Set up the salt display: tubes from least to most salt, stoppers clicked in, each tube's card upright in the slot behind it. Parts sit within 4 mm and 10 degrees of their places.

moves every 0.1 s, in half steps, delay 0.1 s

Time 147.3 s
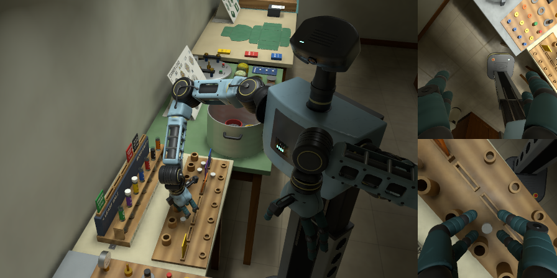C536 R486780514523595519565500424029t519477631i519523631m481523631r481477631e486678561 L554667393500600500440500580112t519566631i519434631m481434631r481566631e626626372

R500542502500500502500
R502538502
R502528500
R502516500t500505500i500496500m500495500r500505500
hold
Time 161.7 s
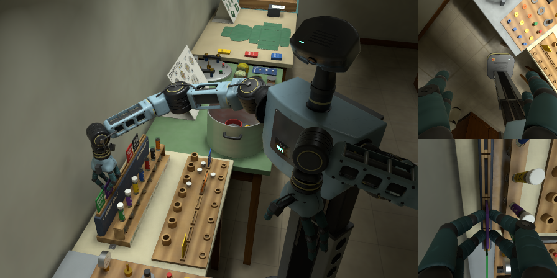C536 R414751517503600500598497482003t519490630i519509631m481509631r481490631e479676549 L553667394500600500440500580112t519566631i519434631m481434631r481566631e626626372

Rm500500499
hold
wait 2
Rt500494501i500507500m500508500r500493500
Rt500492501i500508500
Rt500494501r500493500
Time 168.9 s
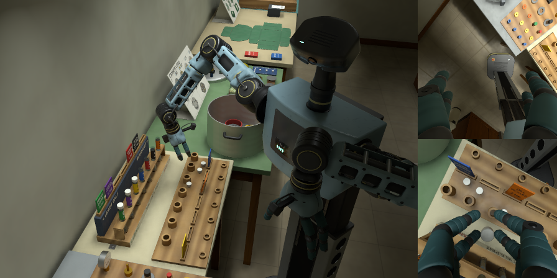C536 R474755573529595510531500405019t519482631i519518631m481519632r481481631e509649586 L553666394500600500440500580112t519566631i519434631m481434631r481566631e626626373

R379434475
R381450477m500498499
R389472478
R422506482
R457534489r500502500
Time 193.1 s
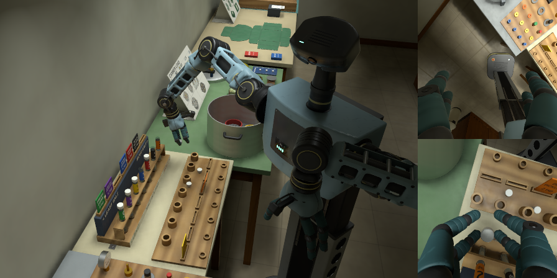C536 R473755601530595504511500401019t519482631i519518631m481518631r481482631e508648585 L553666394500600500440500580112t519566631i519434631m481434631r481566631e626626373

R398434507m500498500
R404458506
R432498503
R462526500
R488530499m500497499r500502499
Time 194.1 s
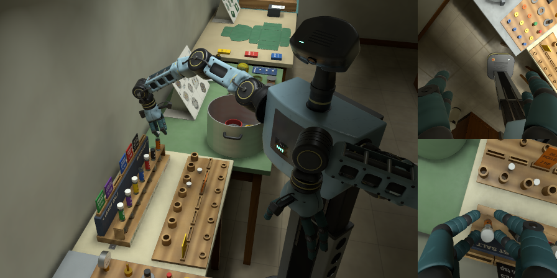C536 R453750603530595503511500401019t519482631i519518631m481518631r481482631e500658581 L554666394500600500440500580112t519566631i519434631m481434631r481566631e626626372

hold
Rr500503500
hold
hold
R502504498
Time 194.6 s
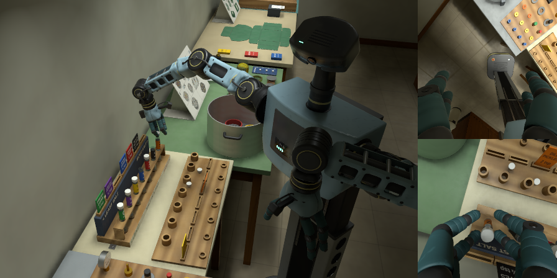C536 R453750603529596503511500401019t519482631i519518631m481518631r481482631e500658581 L553666394500600500440500580112t519566631i519434631m481434631r481566631e626626373

R502510498
R502518498r500503499
R502520498
R502514498m500497499
R504506500
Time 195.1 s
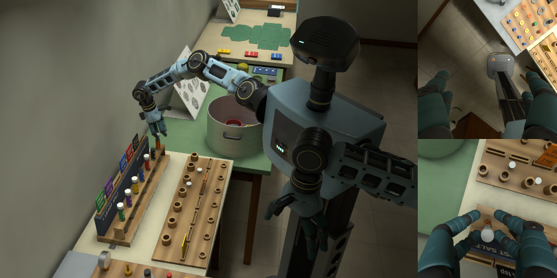C536 R453753602529595503511500401019t519482631i519518631m481518631r481482631e499660580 L553666394500600500440500580112t519566631i519434631m481434631r481566631e626626372

hold
hold
hold
hold
R502502500
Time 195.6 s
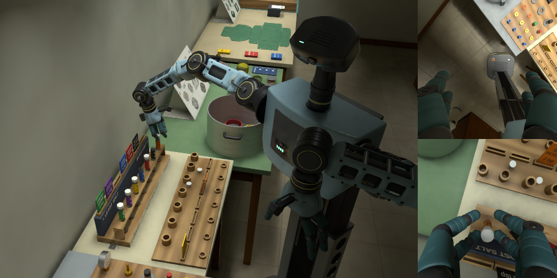C536 R453754602529596503511500401019t519482631i519518631m481518631r481482631e498660580 L553666394500600500440500580112t519566631i519434631m481434631r481566631e626626372

hold
R502502500r500503498
Rt500495500i500505500m500503499r500498498
Rr500497498
R504494500m500504499r500496499
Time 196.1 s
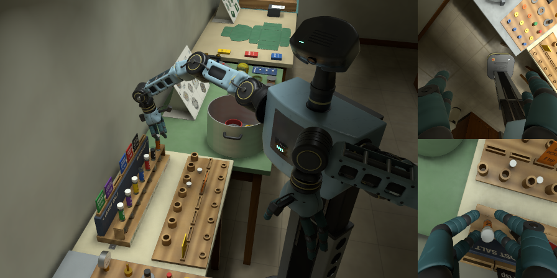C536 R453754602529596503511500401026t519479631i519521631m481520630r481481630e498661579 L553666394500600500440500580112t519566631i519434631m481434631r481566631e626626372

R504474500m500503500r500496501
R510454497
R539454488500504500500i500501500m500502501
R574470476500506500500m500501501e558434534
R605506467500508500500e558440532
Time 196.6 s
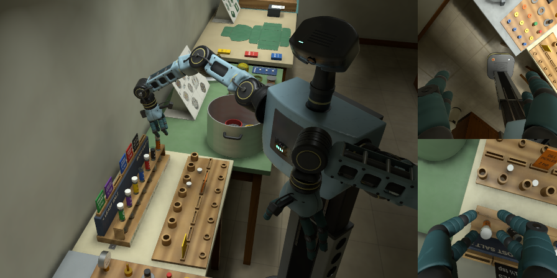C536 R456748601529596504510501401029t519477631i519523631m481523631r481477631e501656582 L553667394500600500440500580112t519566631i519434631m481434631r481566631e626626373

R619536461e549452523
R624558458498508498500
R624566458498508498500
R624568458498508498500
R622568461498508498500
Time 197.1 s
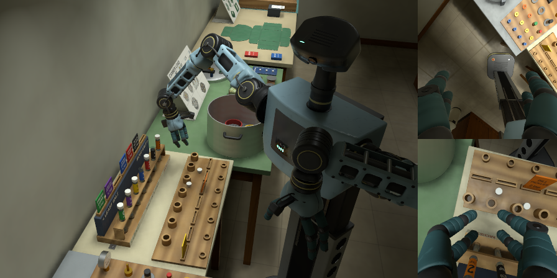C536 R479757593529596502505501400030t519477631i519523631m481523631r481477631e511646586 L553666394500600500440500580112t519566631i519434631m481434631r481566631e625626372

R615576463498508500500
R599586467500508500500
R570586476
R539574488
R516548496
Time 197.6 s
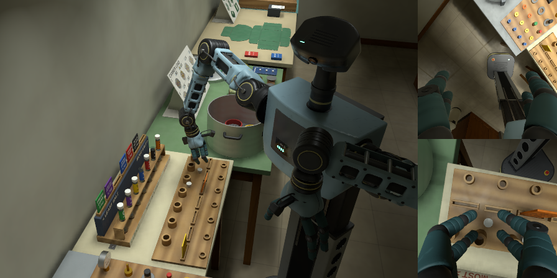C536 R500776586530595500500500400030t519477631i519523631m481523631r481477631e507650585 L554666394500600500440500580112t519566631i519434631m481434631r481566631e626626372

R506524499
hold
hold
hold
hold
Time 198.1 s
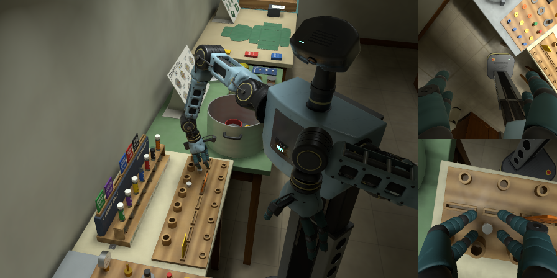C536 R501779586530595501500500400030t519477631i519523631m481523631r481477631e505653584 L553666394500600500440500580112t519566631i519434631m481434631r481566631e626626372

R502512502
R502528502498500500500
R502540502
R500542500
R500532500
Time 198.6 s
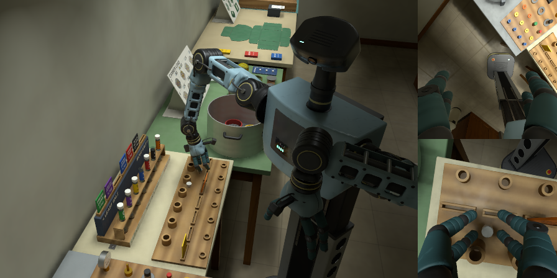C536 R501784586530595500500499400030t519477631i519523631m481523631r481477631e504656583 L553666394500600500440500580112t519566631i519434631m481434631r481566631e626626372

R502520502t500504500i500495500m500495500r500504500
R502510502
R504506500t500504500r500504500
Rt500501500i500497499m500497499
R502498500t500505499i500492498m500492498r500508498
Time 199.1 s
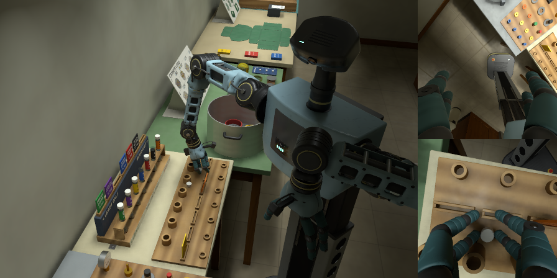C536 R501788586530595500500500400021t519481631i519519631m481519631r481480631e501661582 L553666394500600500440500580112t519566631i519434631m481434631r481566631e626626372

R500480500t500501500i500498500m500497500r500502500
R494458501t500503499i500494498m500493498r500506498
R472432499t500499501i500503501m500501500r500501500
R449416497e536446520
R425410496e530454515
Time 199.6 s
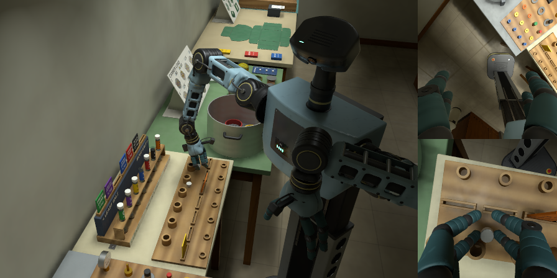C536 R498781586530595500501500400015t519483631i519515630m481518631r481481631e503656583 L553666394500600500440500580112t519566631i519434631m481434631r481566631e625626372

R411412496r500501500e525468511
R401414497m500499500
R397416495r500502500
R397416495
R399414495m500498500
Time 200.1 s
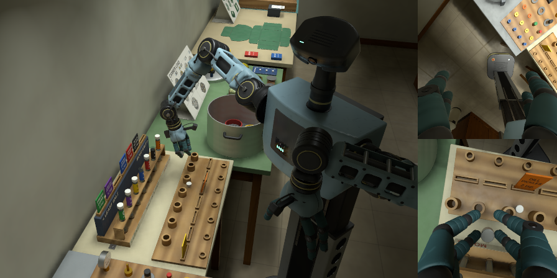C536 R476761586530595500501500400018t519482631i519517631m481519631r481482631e508649585 L553667394500600500440500580112t519566631i519434631m481434631r481566631e626626373

R399414495
R399418495
R399436495
R405460494m500498499
R433498495r500502500
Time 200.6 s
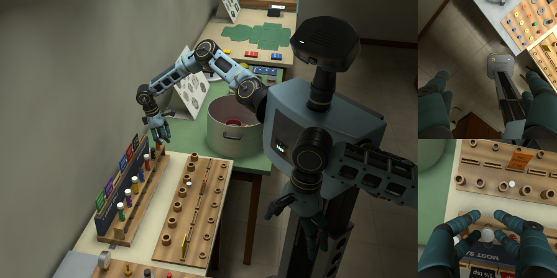C536 R454746585530595500501500400019t519482631i519517631m481519632r481482631e503653583 L553666394500600500440500580112t519566631i519434631m481434631r481566631e626626372

R465526496m500497499
R490530499
hold
hold
hold
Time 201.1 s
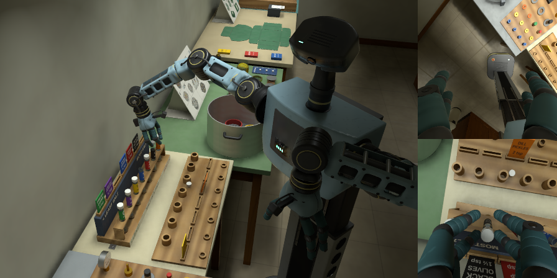C536 R450750585530595500500500400019t519482631i519517631m481518631r481482632e499658580 L553666394500600500440500580112t519566631i519434631m481434631r481566631e626626372

hold
Rr500503499
hold
hold
hold
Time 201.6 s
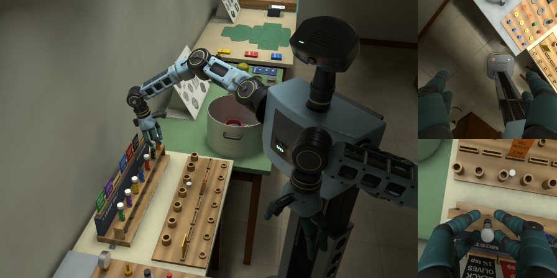C536 R449750585530595500501500400019t519482631i519517631m481518631r481482632e499658580 L553666394500600500440500580112t519566631i519434631m481434631r481566631e626626373

R504504500r500503499
R502510498
R502516498m500497499
R502518500r500503498
R504514500
hold
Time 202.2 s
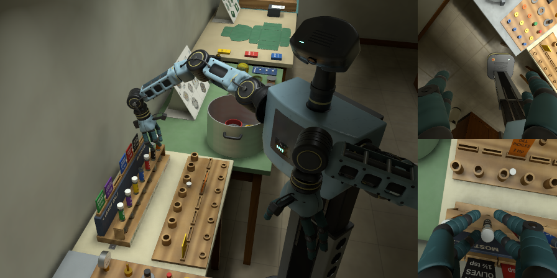C536 R449752585530595500501500400019t519482631i519517631m481518631r481482631e498660580 L553666394500600500440500580112t519566631i519434631m481434631r481566631e626626373

hold
hold
R502498500
Rr500503500
hold
R502500500
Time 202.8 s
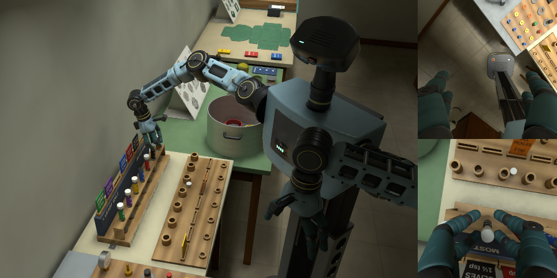C536 R449754585530595500501500400019t519482631i519517631m481518631r481482631e498660579 L553666394500600500440500580112t519566631i519434631m481434631r481566631e626626373

R502502500
R504504500
hold
Rt500495500i500506500m500503499r500497499
R502498500m500504499r500496499
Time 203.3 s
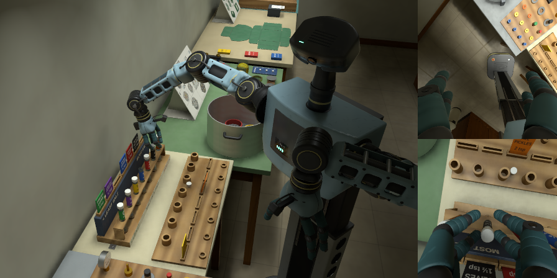C536 R449754585530595500501500400019t519482631i519517631m481518631r481482631e498660579 L553666394500600500440500580112t519566631i519434631m481434631r481566631e626626373

R502486500m500504499r500495499
R504464500t500498500m500503500r500497500
R512450495502496500500m500502501r500498501
R527446487502488498500
R534460482505478493500
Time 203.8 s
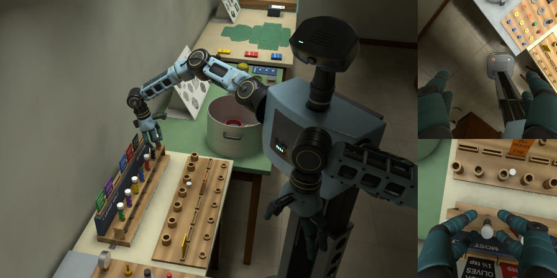C536 R450750584530595500501500400029t519477631i519523631m481522630r481477630e499658580 L553666394500600500440500580112t519566631i519434631m481434631r481566631e626626373

R532480480507468489500
R532502482509462487500
R534516480509458487500
R540524478509456487500
R544526477511456487500
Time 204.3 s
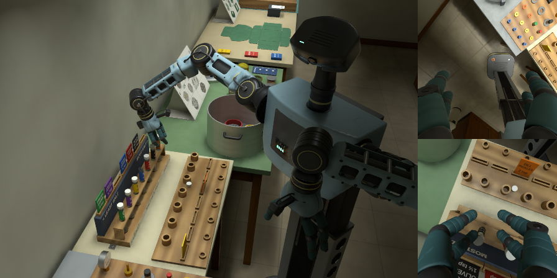C536 R456747581535593512523504403030t519477631i519523631m481523631r481477631e501654582 L553666394500600500440500580112t519566631i519434631m481434631r481566631e626626372

R546528475511456487500
R548530475511458487500
R547530473511458487500
R546530475511456487500
R546530475511456487500
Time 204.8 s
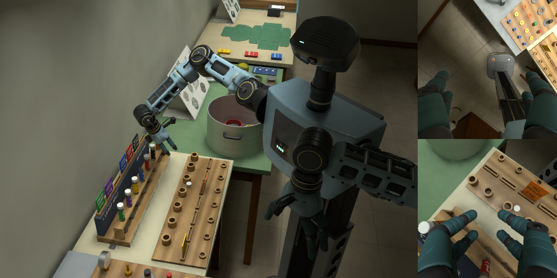C536 R465753576536588531553507416030t519477631i519523631m481523631r481477631e500656581 L554666394500600500440500580112t519566631i519434631m481434631r481566631e626626373

R546530475509456487500
R548530475509456487500
R548530475509456487500
R548530475511456487500
R546530475511458489500
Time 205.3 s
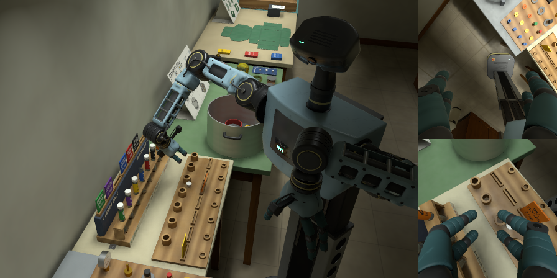C536 R474759571532582548578506438030t519477631i519523631m481523631r481477631e498660579 L553666394500600500440500580112t519566631i519434631m481434631r481566631e626626373

R542528477511458489500
R536526482511456487500
R533532484509460489500
R534548482507468491500
R533562484505480493500
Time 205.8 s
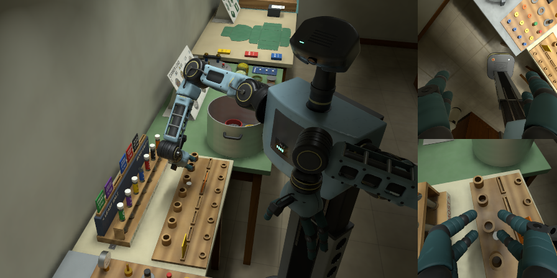C536 R483766567520574564595501468030t519477631i519523631m481523631r481477631e495669576 L553666394500600500440500580112t519566631i519434631m481434631r481566631e626626373

R523566487e485550471
R513554495
R506532497
hold
hold
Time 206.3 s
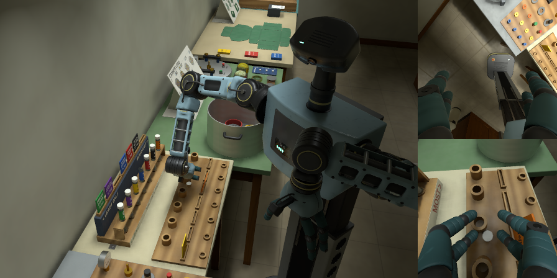C536 R486777565518573566597500474030t519477631i519523631m481523631r481477631e493676572 L553667394500600500440500580112t519566631i519434631m481434631r481566631e626626373

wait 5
R500500502
hold
hold
hold
R502514502500498500500
R502530502
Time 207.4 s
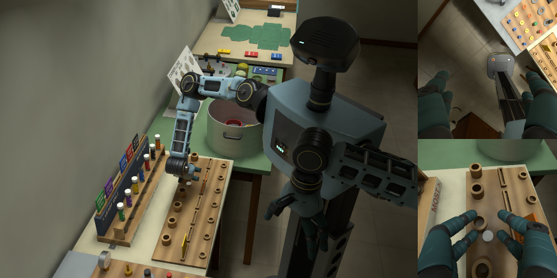C536 R486778565518573566597500474030t519477631i519523631m481523631r481477631e493677571 L553666394500600500440500580112t519566631i519434631m481434631r481566631e626626373

R502540502
R502542500
R502532500
R502522500t500505500i500495500m500495500r500505500
R504512500
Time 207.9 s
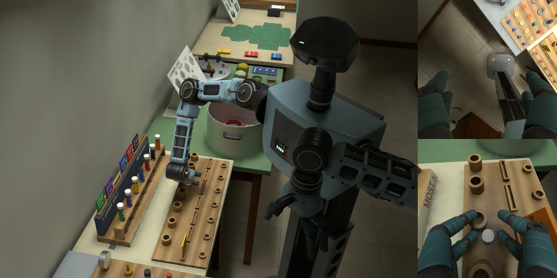C536 R486785565518573566597500475030t519477631i519523631m481523631r481477631e492681569 L553667394500600500440500580112t519566631i519434631m481434631r481566631e626626373

R502506500498500502500r500505500
Rt500504499i500496499m500495499r500505499
R502496500t500501500i500499500m500499500r500501500
R500480500m500499500r500501500
R496460498t500499500
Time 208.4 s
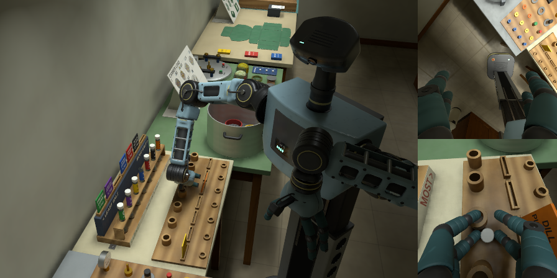C536 R486786565517573566597500475018t519483631i519518631m481519631r481481631e492682569 L554667394500600500440500580112t519566631i519434631m481434631r481566631e626626373

R475434493
R454418487m500498500
R431410479r500502499
R417412475
R408414472m500498499
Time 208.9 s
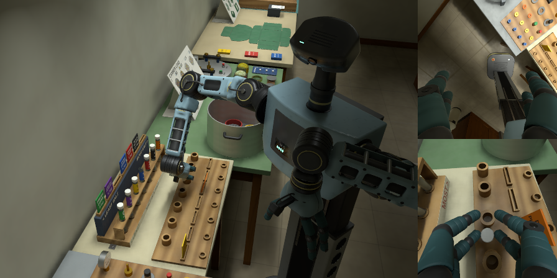C536 R479774563517574566597500475020t519482631i519518631m481519632r481481631e492675572 L554666394500600500440500580112t519566631i519434631m481434631r481566631e626626373

R404414472
R404414472
R406414472
R406414472m500498499
R406416472
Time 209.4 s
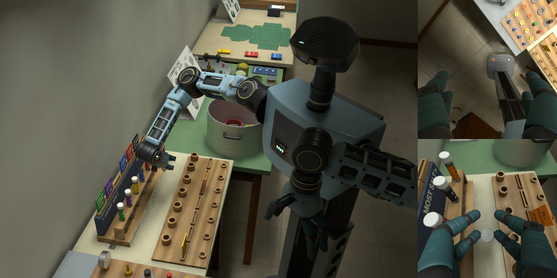C536 R459756558517574565597500475020t519482631i519518631m481518631r481482631e490672570 L553667394500600500440500580112t519566631i519434631m481434631r481566631e626626373

R408434472m500497499r500503499
R415460473
R440496480
R467524490r500503500
R490528497
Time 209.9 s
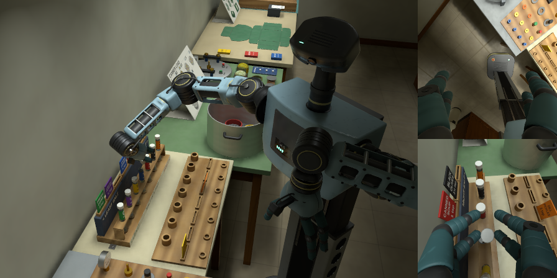C536 R441745552518574565597500474020t519482631i519518631m481518631r481482631e485674562 L553667394500600500440500580112t519566631i519434631m481434631r481566631e626626373

R500518500m500497500
hold
hold
hold
Rr500503499
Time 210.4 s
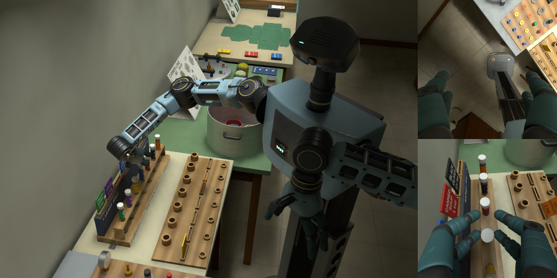C536 R439748552517573566597500475020t519482631i519518631m481518632r481482632e484677560 L554666394500600500440500580112t519566631i519434631m481434631r481566631e626626373

R502502500
R502508500
R504516502
R504520500m500496499
R502518500
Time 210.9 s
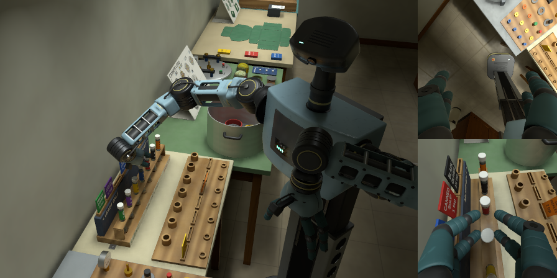C536 R439751552517573566597500475020t519482631i519518631m481518632r481482631e484678559 L553666394500600500440500580112t519566631i519434631m481434631r481566631e626626373

Rm500496498
hold
hold
Rr500504498
hold
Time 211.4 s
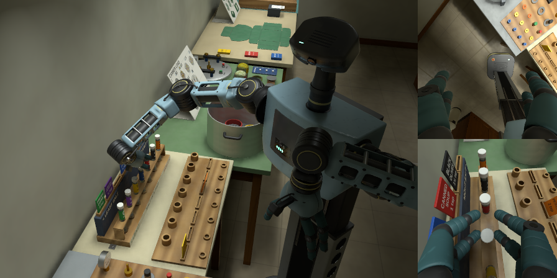C536 R439752552517573566597500475020t519482631i519518631m481518631r481482631e484678558 L553666394500600500440500580112t519566631i519434631m481434631r481566631e626626373

hold
hold
hold
R502502500
R502504500
Rm500496499r500504499
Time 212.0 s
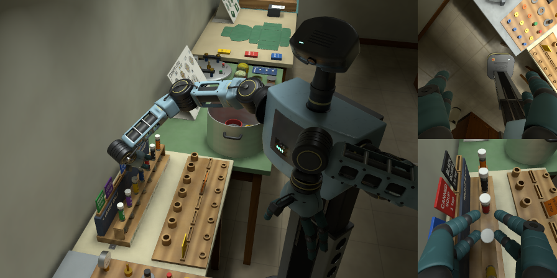C536 R439752552517573566597500475020t519482631i519518631m481518631r481482631e484678558 L553666394500600500440500580112t519566631i519434631m481434631r481566631e626626373

Rt500495500i500505500m500502500r500498500
Rm500503500r500497500
R504494500m500504500r500496500
R504476500t500498500
R502456498m500503500r500497500
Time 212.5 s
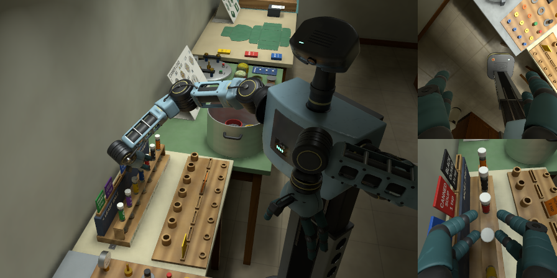C536 R439753552517573566597500475028t519478631i519522631m481520631r481480631e484679558 L553667394500600500440500580112t519566631i519434631m481434631r481566631e626626373

R498446486496508502500
R495448472490516505500t500505500i500495500m500495500r500504500
R490462461485526510500m500495500
R489476457481532512500t500505500
R487488451479538512500t500505500i500495500m500495500r500504500
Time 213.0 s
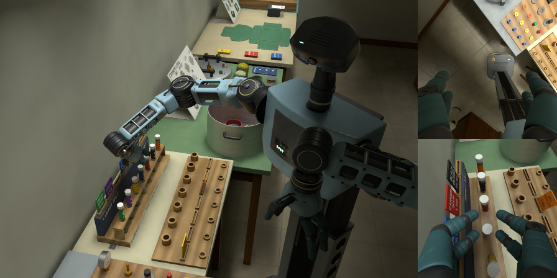C536 R438743547520578560594502465022t519481631i519519631m481519631r481481631e483675559 L554666394500600500440500580112t519566631i519434631m481434631r481566631e626626373

R486492447479538512500t500505500i500495500m500496500r500504500e487500475
R486494445479540514500t500505500m500495500r500504500e490496479
R488494445479538514500t500505500i500495500m500495500r500504500
R488494445477538515500t500505500i500495500m500496500r500504500
R486494445477538515500t500505500m500495500r500504500
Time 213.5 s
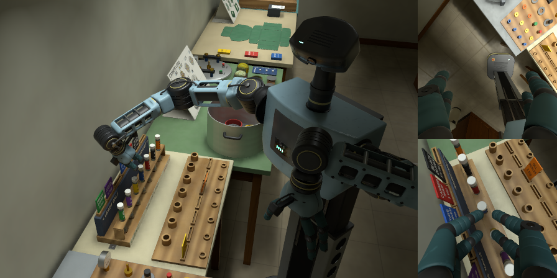C536 R435742536526587543582504442010t519488631i519514631m481513631r481485631e481675555 L553667394500600500440500580112t519566631i519434631m481434631r481566631e626626373

R486494447477540515500t500505500i500495500m500495500r500504500
R486496445477540515500t500505500i500495500r500504500
R488496445482538518500i500495500m500495500r500504500
R490494445484538522500i500495500m500496500r500504500
R490494445488538523500i500496500r500504500
